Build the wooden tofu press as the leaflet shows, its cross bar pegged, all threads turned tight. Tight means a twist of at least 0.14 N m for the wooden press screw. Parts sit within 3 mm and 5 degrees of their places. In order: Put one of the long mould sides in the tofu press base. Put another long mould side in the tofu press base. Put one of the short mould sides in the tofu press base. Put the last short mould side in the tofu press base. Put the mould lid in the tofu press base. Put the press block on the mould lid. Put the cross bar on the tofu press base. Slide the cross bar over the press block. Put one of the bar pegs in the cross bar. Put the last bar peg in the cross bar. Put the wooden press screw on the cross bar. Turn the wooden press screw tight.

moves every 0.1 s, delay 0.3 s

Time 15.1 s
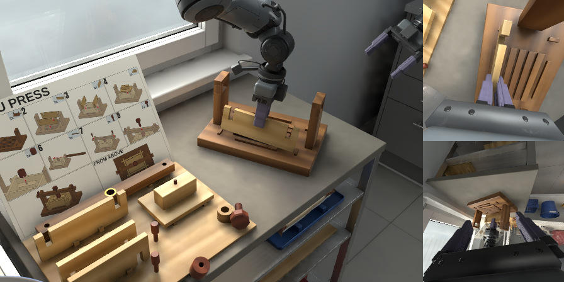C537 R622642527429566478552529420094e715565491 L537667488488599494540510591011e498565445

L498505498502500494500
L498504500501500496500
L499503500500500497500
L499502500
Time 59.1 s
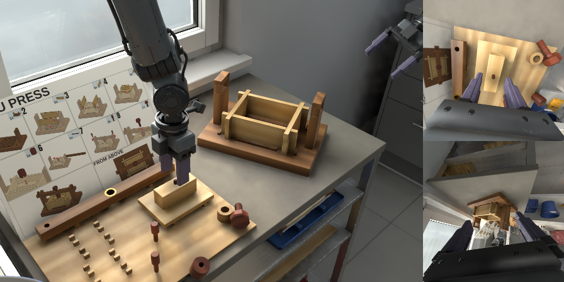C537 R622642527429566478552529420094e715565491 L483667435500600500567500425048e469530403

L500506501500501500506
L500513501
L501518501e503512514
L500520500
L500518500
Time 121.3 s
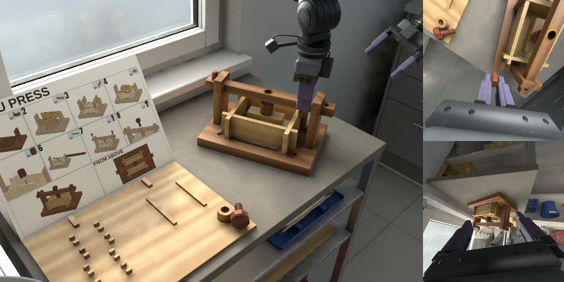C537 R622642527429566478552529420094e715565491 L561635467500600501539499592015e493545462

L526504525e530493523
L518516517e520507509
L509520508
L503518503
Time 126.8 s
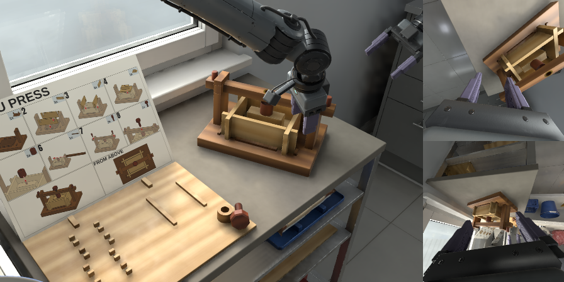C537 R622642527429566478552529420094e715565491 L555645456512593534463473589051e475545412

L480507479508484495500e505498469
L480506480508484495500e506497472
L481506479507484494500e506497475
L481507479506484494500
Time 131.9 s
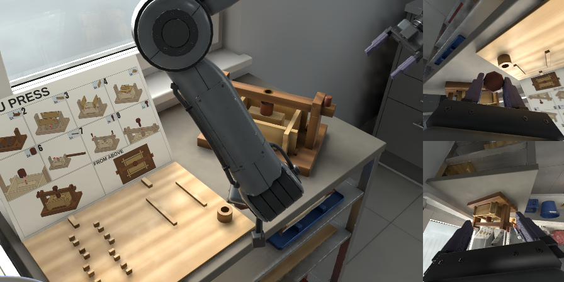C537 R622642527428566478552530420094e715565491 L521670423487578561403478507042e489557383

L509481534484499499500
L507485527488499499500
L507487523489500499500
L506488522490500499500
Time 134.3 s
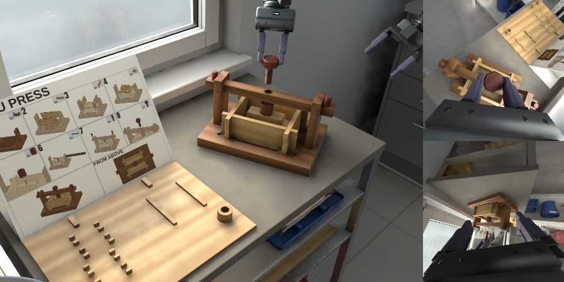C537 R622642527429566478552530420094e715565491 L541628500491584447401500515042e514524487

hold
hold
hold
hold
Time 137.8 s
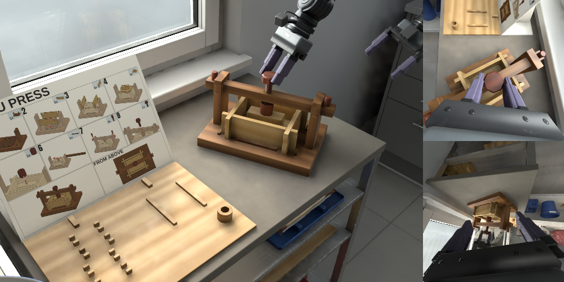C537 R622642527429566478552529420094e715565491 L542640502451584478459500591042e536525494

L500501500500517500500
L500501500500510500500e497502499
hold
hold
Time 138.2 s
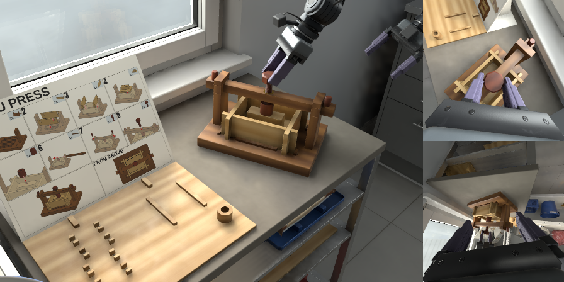C537 R622642527429566478552529420094e715565491 L541640502447584493486499599042e535525494

L500501499500500500514
hold
hold
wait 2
L500500500
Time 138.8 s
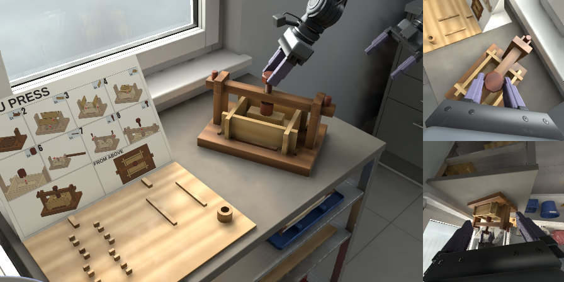C537 R622642527429566478552529420094e715565491 L541640502447584494489500599042e534526494

hold
hold
L500501500501499497500
L500501500502497494500
L500501500502495490500
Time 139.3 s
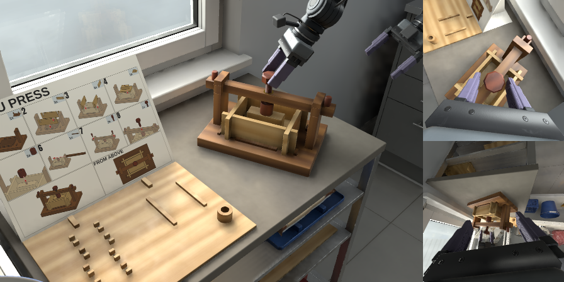C537 R622642527429566478552529420094e715565491 L542640502447584494489500599056e534526494

L500502500503494487500
L500502500503493486500e458497486
L501502500503492485500e454503480
L501502500504492484500e454506476
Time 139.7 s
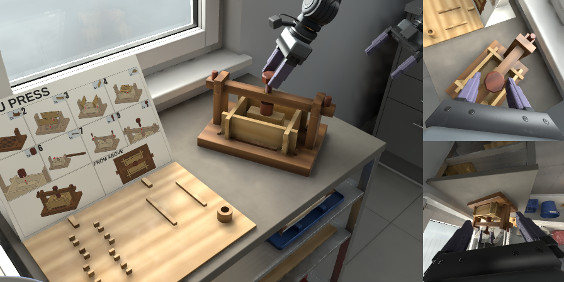C537 R623642527429566478552529420094e715565491 L542641502457590494483498599056e523523492

L501502500504493485500e456507473
L501501500503493485500
L501501500503493486500
L500501500503495489500
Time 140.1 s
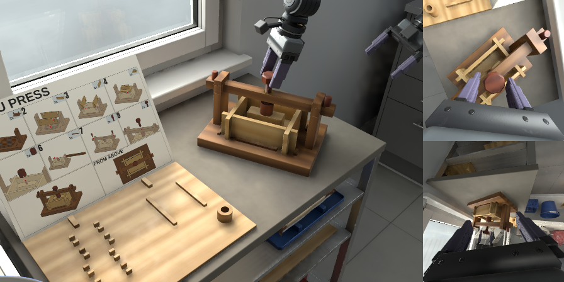C537 R622642527428566478552530420094e715565491 L542642502479598496471498596056e504525481

L501500500502493492500
L500500501501478496500
L500500500500462499500
L500500500500455500500e496512491
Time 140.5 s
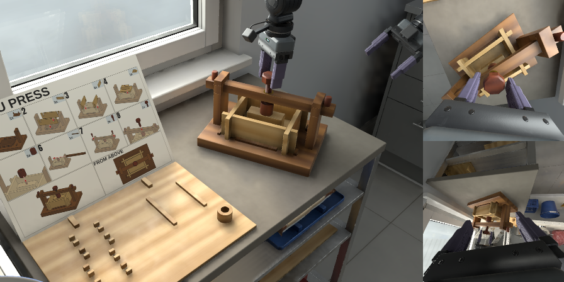C537 R622642527429566478552529420094e715565491 L542642502498600499462500592056e493526473

L500500500500453500500
L500500500500454500500
L499501499500454501500e498512492
L500500500500453501500
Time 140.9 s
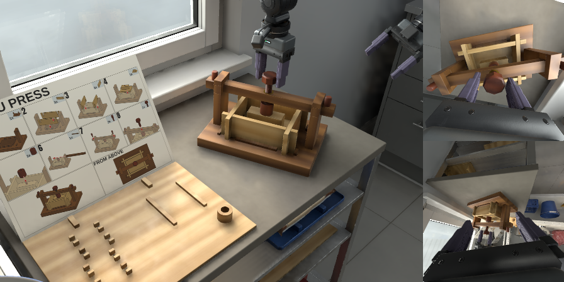C537 R622642527429566478552529420094e715565491 L542642502500600499423501564056e491530469

L501500501500453500500
L500500500500454500500e499511492
L499500500500457500500
L500500500500474500500
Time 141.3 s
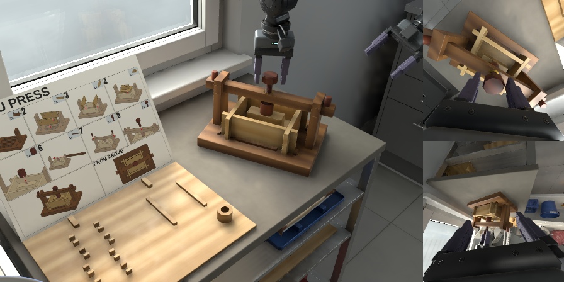C537 R622642527429566478552529420094e715565491 L542642502500600500401500488056e490537464

L500501499500492500500
L501500501500499500500
hold
L500500500
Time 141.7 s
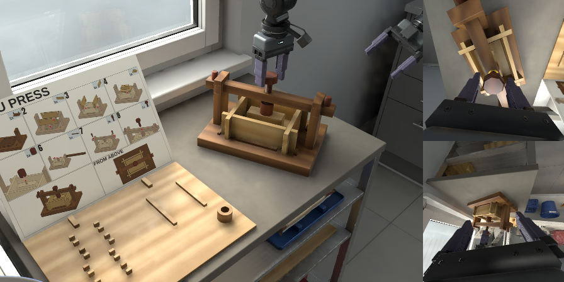C537 R622642527429566478552529420094e715565491 L542642502500600500418500442056e490540462

hold
hold
hold
L500500500500500500492
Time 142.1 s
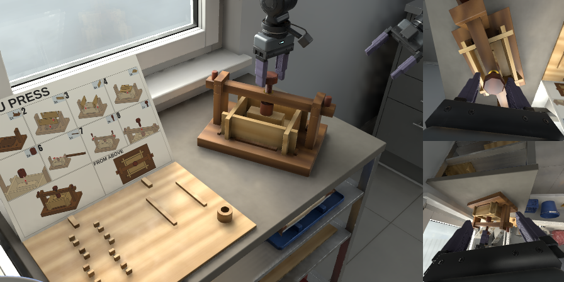C537 R622642527429566478552529420094e715565491 L542642502500600500419500441056e490540462

hold
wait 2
L500500500500500500492
hold
L500500500500500500492
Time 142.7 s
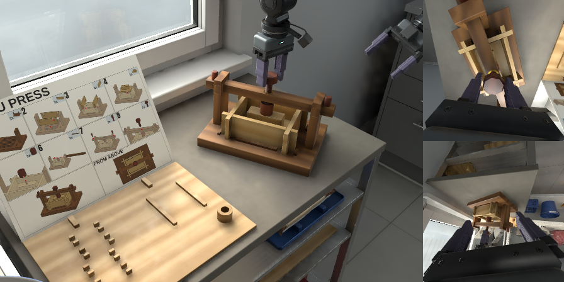C537 R622642527429566478552529420094e715565491 L542642502500600500419500441048e490540462

hold
L500500500500500500492
hold
L500500500500512500500
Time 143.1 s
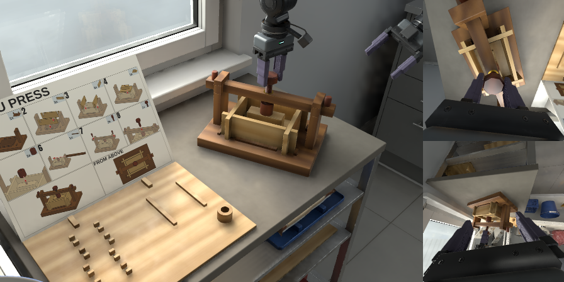C537 R622642527429566478552529420094e715565491 L542642502500600500419500441042e490540462

L500500500500533500500e500490507
L500500500500547500500
L500501500500551500500
L500501500500551499500e502486510
L500501500500551499500
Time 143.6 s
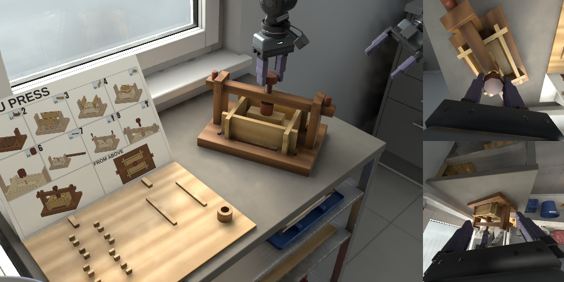C537 R622642527429566478552529420094e715565491 L542642502500600500404500472042e490537464

L500501500500552499500
L500501500500552499500e504486510
L500501500500551499500
L500501500500551500500e506486511
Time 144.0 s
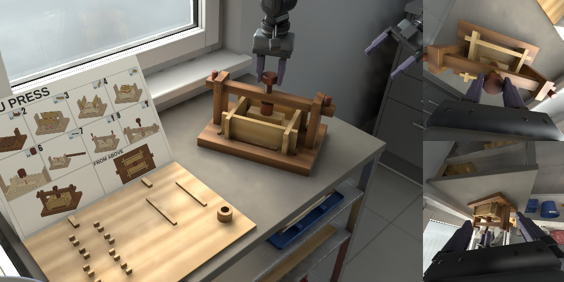C537 R622642527429566478552529420094e715565491 L542642502500600500408500539042e491532468

L500501499500551500500
L500501499500552500500e502494504
L500501499500552500500e500503499
L500501499500551500500e499503498
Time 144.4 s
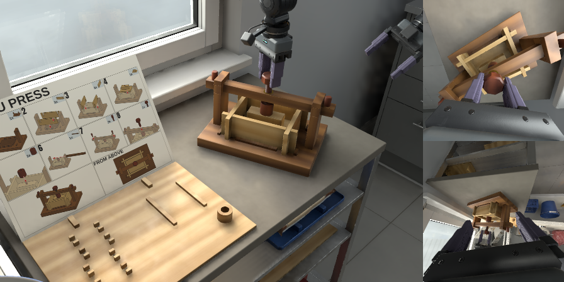C537 R622642527429566478552529420094e715565491 L542642502500600500464500593042e493526472

L500501499500551500500e500500500
L500501499500552500500e499503498
L500501499500552500500
L500501499500551500500e500500500
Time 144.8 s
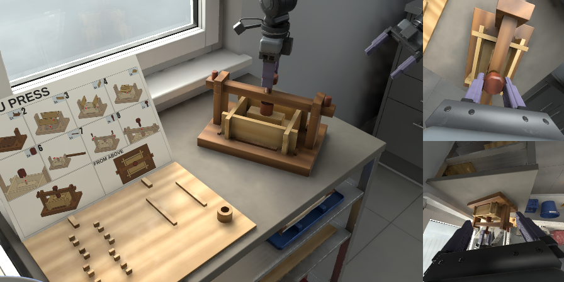C537 R622642527429566478552529420094e715565491 L542643502500600500550500586042e493525473

L500501500500551500500e500503499
L500501500500551500500e500500500
L500501499500552500500e500500500
L500501499500552500500e500500500
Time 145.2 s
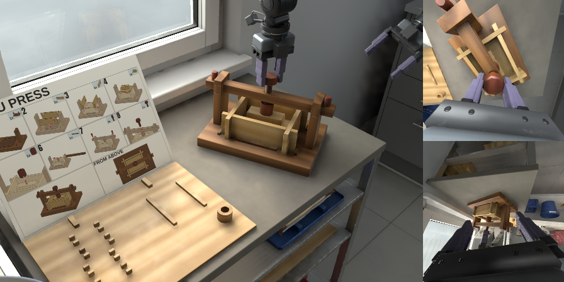C537 R622642527429566478552529420094e715565491 L542643502500600500597500524042e493525473

L500501499499552500500e500501500
L500501500499552500500e500501500
L500501500500551499500e500499500
L500501500500551499500e500499500
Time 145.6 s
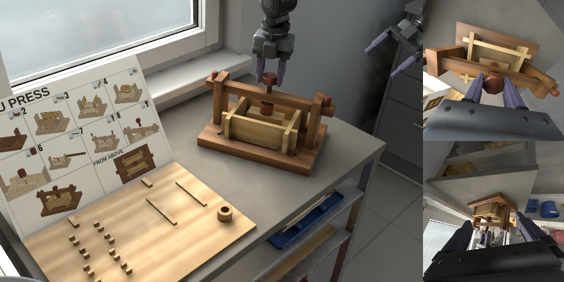C537 R622642527429566478552529420094e715565491 L542643502500600500590500456042e493525473

L500501500500552500500e501499501
L500501500500552500500e500500500
L500501500500551500500
L500501500500551500500
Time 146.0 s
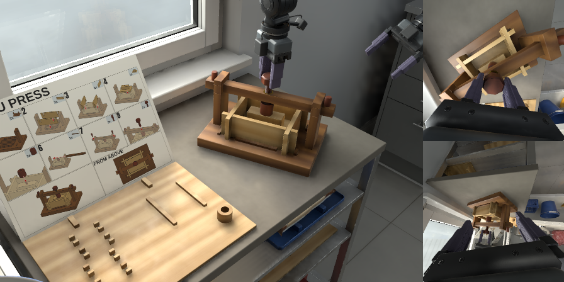C537 R622642527429566478552529420094e715565491 L542643502500600500522500402042e494524474

L500501500500540500500
L500501500500518500500
L500501501500504500500
hold
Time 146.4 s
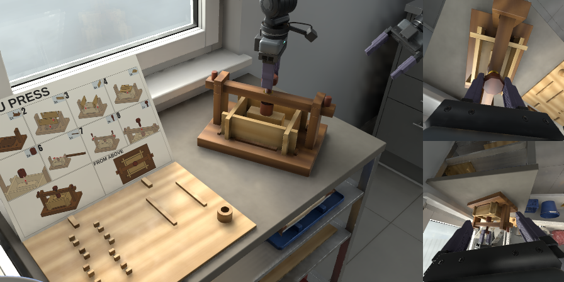C537 R622642527429566478552529420094e715565491 L542643502500600500447500415042e496521476

hold
L500500501500499500514
hold
hold
L500501500500500500500
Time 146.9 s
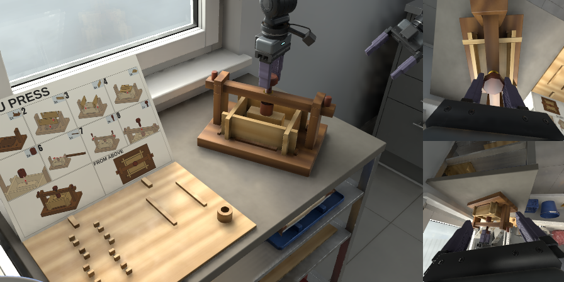C537 R622642527429566478552529420094e715565491 L542643502500600500440500420042e496520477

hold
L500500500
L500499500500488500500
L500499500500467500500
L500500500500453500500
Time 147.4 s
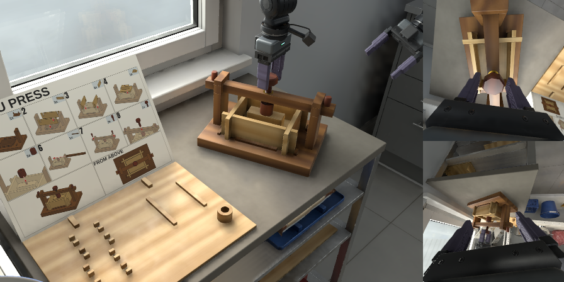C537 R622642527429566478552529420094e715565491 L542643502500600500440500420056e496521477

L500501500500449500500
L500500500500449500500
L499500500500448500500
L500500500500448500500
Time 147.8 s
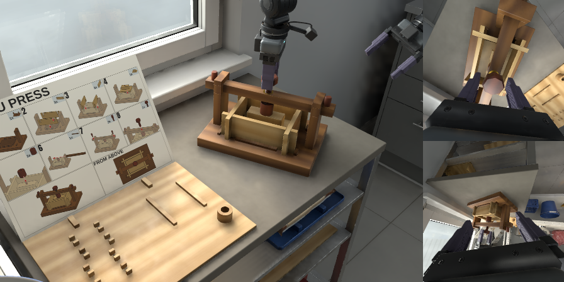C537 R622642527429566478552529420094e715565491 L542643502500600500489500401056e493526472

L500500500500449500500
L500500500500449500500
L500501500499449500500
L500501500499448501500
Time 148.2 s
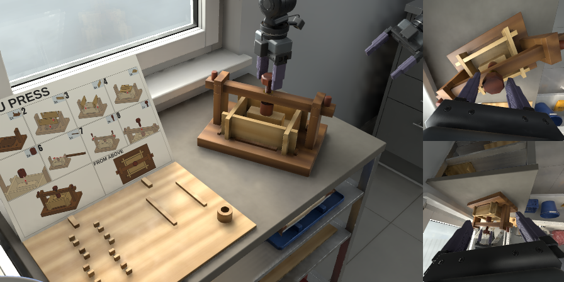C537 R622642527429566478552529420094e715565491 L542643502501600500556500417056e491531468

L500500500500448501500
L500500500500449500500
L500500500500449500500
L500500500500449501500e501511493
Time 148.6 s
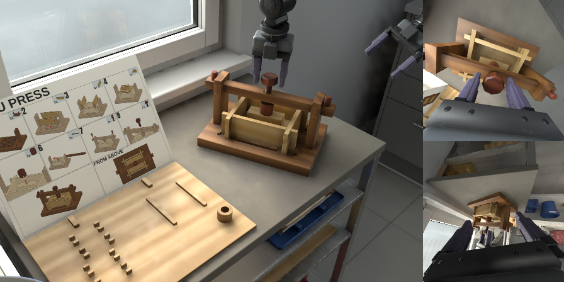C537 R622642527429566478552529420094e715565491 L542643502500600499598499482056e490538464

L501500500500449500500
L500500501500448500500
L500500500500448500500
L501500500500449500500
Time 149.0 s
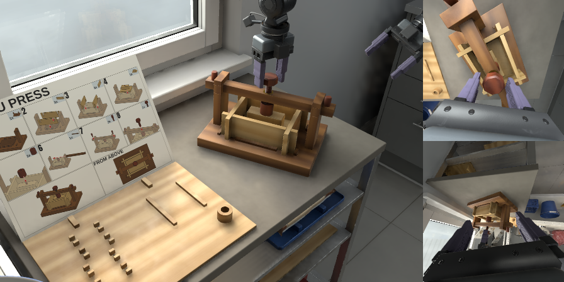C537 R622642527429566478552529420094e715565491 L542643502500600500582500557056e490544459

L500500500499449500500e503508496
L500500500499448500500e501500501
L500500500500449501500e500499501
L500500500500449501500e500498502
